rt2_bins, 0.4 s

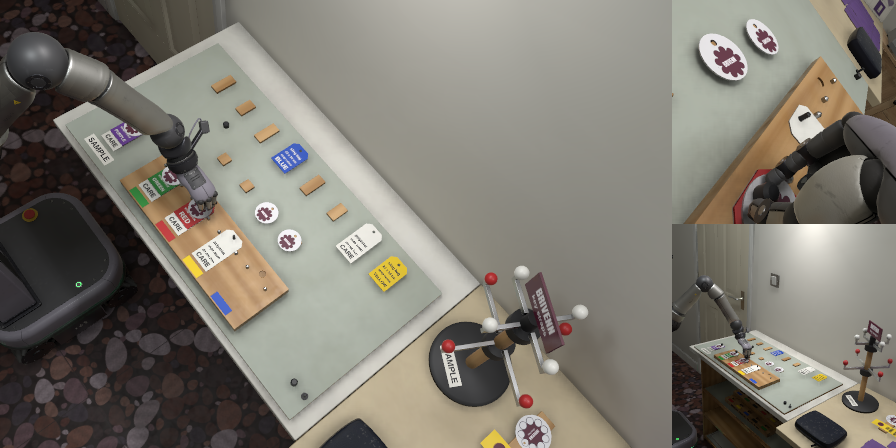R 403 -428 52, 0 0 -100, 0 -100 0, 6, tips 12 24 104, 13 50 106, 5 37 59, -8 34 53. Base. Camera 118 -1003 1314, 35 26 -90, 76 -63 11

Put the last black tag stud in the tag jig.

0 127 128 140 128 128 127 208 128 126 128 127 134 128 128 128 129 128 128 128 128 128 128
